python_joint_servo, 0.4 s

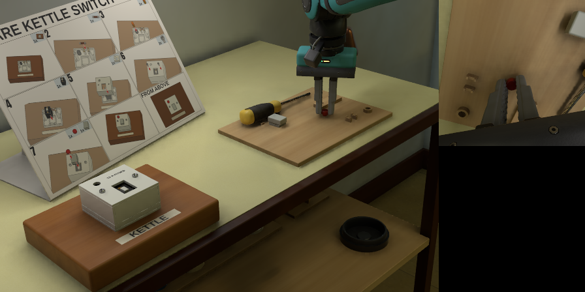R joints 32 11 100 0 68 27, 650 -362 29, 0 0 -100, 86 51 0, 13. Camera -66 643 577, 64 -62 -46, -72 -70 -5
arm.servo_j([0.551, 0.196, 1.749, 0.003, 1.189, 0.478])
arm.gripper.move(0.013)

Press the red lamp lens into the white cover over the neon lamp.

arm.servo_j([0.478, 0.141, 1.754, 0.003, 1.242, 0.498])
arm.gripper.move(0.008)
